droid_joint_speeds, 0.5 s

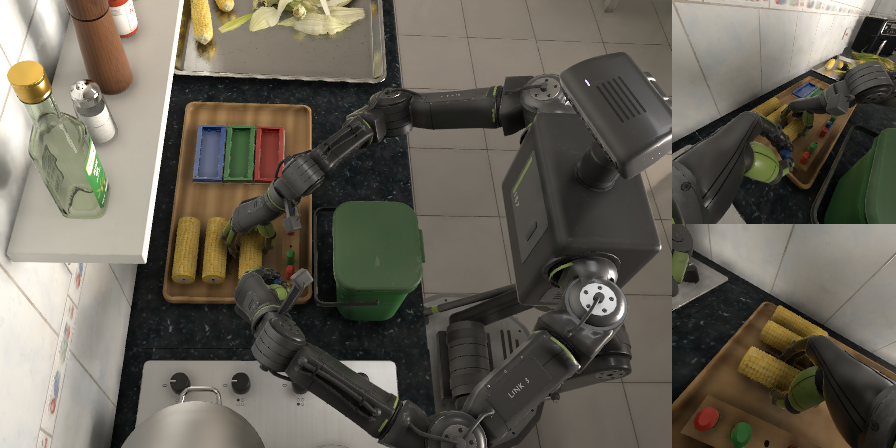R joints 66 15 -62 77 41 -74 56, 614 -5 35, -4 20 -98, 100 3 -3, 44, tips 15 22 124, 24 80 125, 6 81 125, -10 40 66, -22 39 60. L joints 81 44 -74 76 119 -61 7, 556 123 149, -37 -55 -75, -85 52 3, 8, tips 15 -35 124, 23 -55 124, 6 -60 124, -10 -43 55, -22 -42 51. Torso joints 434. Base. Camera 520 642 1227, -6 -51 -86, -100 -1 7

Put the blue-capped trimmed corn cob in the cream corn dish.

[0.12, -0.01, 0.02, 0.01, 0.10, -0.12, -0.15, 0.75, 0.004, 0.048, -0.017, -0.002, -0.030, -0.005, -0.002, -0.029, -0.007, 0.000, 0.000, -0.011, 0.003, 0.000, -0.010, 0.00, 0.00, 0.00, 0.00, 0.00, 0.00, 0.00, 1.00, 0.000, 0.000, 0.000, 0.000, 0.000, 0.000, 0.000, 0.000, 0.000, 0.000, 0.000, 0.000, 0.000, 0.000, 0.000, 0.000, 0.000, 0.000, 0.000]
